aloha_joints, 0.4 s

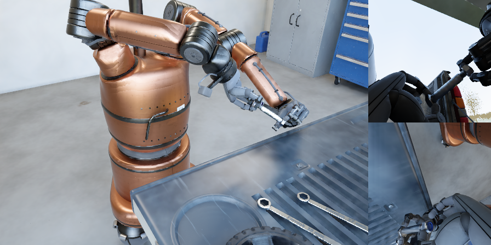R joints 23 61 55 70 142 -50 17, 661 -44 979, 78 48 -40, -59 38 -71, 15, tips 14 19 91, 15 56 91, 6 37 54, -8 36 48. L joints -6 93 -34 35 -32 -80 78, 718 -25 953, 30 -95 -10, -52 -8 -85, 7, tips 16 -24 91, 15 -51 91, 5 -38 52, -8 -36 47. Torso joints 68. Camera 1070 -562 1326, -69 50 -52, 59 81 -1
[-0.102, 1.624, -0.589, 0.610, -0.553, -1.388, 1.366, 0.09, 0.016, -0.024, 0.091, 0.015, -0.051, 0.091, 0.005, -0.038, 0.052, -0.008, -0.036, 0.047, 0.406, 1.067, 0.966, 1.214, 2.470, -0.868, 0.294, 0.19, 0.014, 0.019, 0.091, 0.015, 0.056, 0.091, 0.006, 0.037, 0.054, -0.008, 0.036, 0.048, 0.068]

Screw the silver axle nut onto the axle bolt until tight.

[-0.104, 1.622, -0.588, 0.614, -0.553, -1.388, 1.366, 0.00, 0.018, -0.033, 0.088, 0.016, -0.044, 0.086, 0.005, -0.038, 0.052, -0.008, -0.036, 0.047, 0.406, 1.066, 0.966, 1.214, 2.470, -0.868, 0.294, 0.21, 0.014, 0.018, 0.090, 0.014, 0.060, 0.091, 0.006, 0.037, 0.062, -0.008, 0.034, 0.055, 0.068]
